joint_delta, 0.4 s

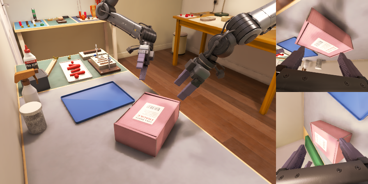R joints 23 26 -100 104 60 -46 -64, 370 7 182, 78 28 -56, -53 -19 -83, 94. L joints 29 61 -59 104 -40 -10 49, 440 228 196, 28 -50 -82, 87 50 0, 94. Torso joints 683. Base. Camera 1072 442 580, -72 -46 -52, -54 84 0

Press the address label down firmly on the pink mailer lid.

R500500500500501500499499 L497508502504501506500500 B500500500
